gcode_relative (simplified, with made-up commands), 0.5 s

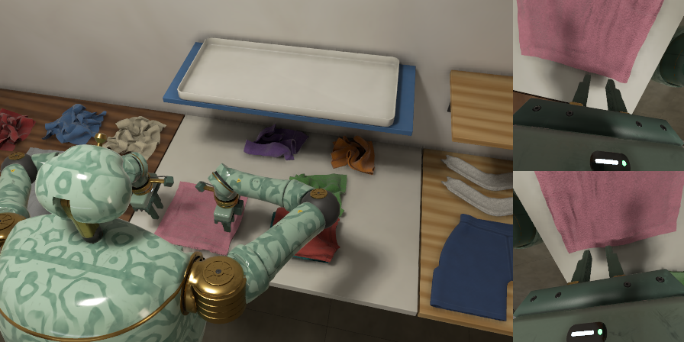R 438 -121 70, 3 4 -100, 100 0 3, 27. L 435 113 69, 7 -13 -99, -100 -2 -7, 29. Base. Camera -322 -451 1217, 64 20 -74, 25 -97 -4

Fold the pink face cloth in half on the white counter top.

T1 G91 G1 X88.7 Y0.0 Z-12.1 A-1.3 B0.9 C0.0 S29.5
T2 G91 G1 X91.0 Y-9.1 Z-14.2 A4.4 B2.5 C0.1 S28.9
